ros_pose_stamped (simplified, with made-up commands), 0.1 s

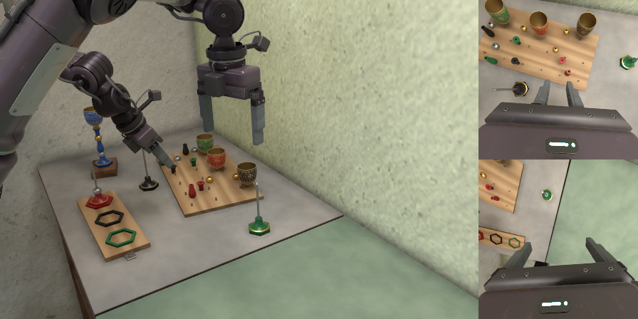R 526 -264 1111, 0 0 -100, 0 -100 0, 110. L 606 48 944, 49 -15 -86, -29 -96 0, 32. Base. Camera -41 -788 1406, 68 61 -42, 65 -76 -6
right_pose: {position: {x: 0.5264, y: -0.2635, z: 1.1114}, orientation: {x: 1.000, y: 0.000, z: -0.001, w: 0.001}}
right_gripper: {position: 0.1100}
left_pose: {position: {x: 0.6057, y: 0.0479, z: 0.9436}, orientation: {x: 0.954, y: -0.144, z: 0.261, w: 0.038}}
left_gripper: {position: 0.0320}
base: {forward: 0.0000, left: 0.0000, turn_left: 0.000}

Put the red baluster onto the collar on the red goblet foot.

right_pose: {position: {x: 0.5270, y: -0.2641, z: 1.1109}, orientation: {x: 1.000, y: 0.000, z: -0.001, w: 0.000}}
left_pose: {position: {x: 0.6363, y: 0.0133, z: 0.9275}, orientation: {x: 0.948, y: -0.168, z: 0.265, w: 0.048}}
base: {forward: 0.0000, left: 0.0002, turn_left: 0.000}
